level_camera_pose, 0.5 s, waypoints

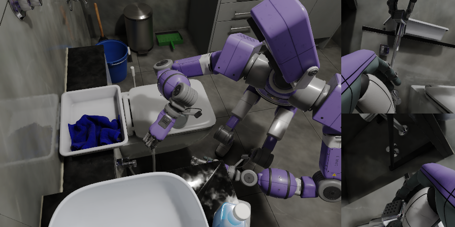R -31 791 435, -34 94 6, -49 -12 -86, 30, tips 15 24 124, 21 68 125, 4 69 125, -12 69 121. L 171 980 449, -54 54 65, 83 47 31, 58, tips 15 -10 125, 21 -84 125, 4 -84 126, -12 -84 122. Camera 1466, 3 81 58, 100 -4 0
R492698359466594506451488414030t500500500i500500500m500500500r500500500 L543745362446554565583547531058t500500500i500500500m500500500r500500500

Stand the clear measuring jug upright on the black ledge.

R479696346446582519451487414015t503539484i499478492m500489496r500495499 L543745362446554565583547531059t500500499i500501500r500501500
